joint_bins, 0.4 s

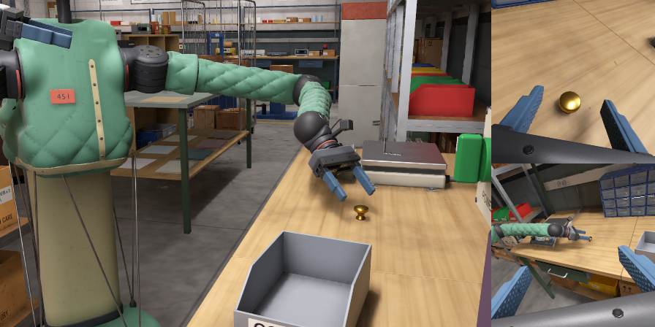R joints 58 42 -26 116 -73 65 -13, 709 -122 401, 18 94 -28, 97 -21 -8, 110. L joints 64 71 -72 112 -145 48 58, 849 446 58, 82 -1 -57, -2 -100 0, 73. Torso joints 629. Camera 1616 -287 401, -84 49 -26, 50 86 -1

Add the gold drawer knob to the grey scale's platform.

128 128 128 128 128 128 128 255 127 121 121 117 122 122 133 169 128
